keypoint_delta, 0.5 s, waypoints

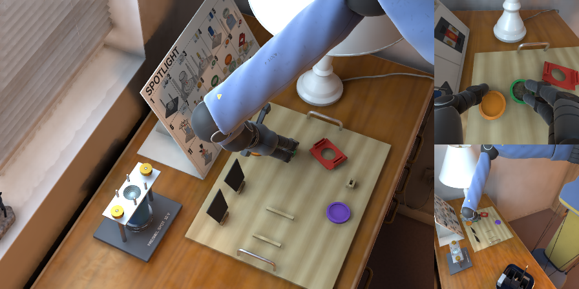R 117 1418 1036, 36 78 52, 82 0 -57, 70, tips 0 -47 176, 15 45 177, -15 45 176. Base. Camera 2222, -1 81 58, 100 1 0

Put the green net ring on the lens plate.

R506495446489512490495512484t500499500i500500500m500500500 B500500500
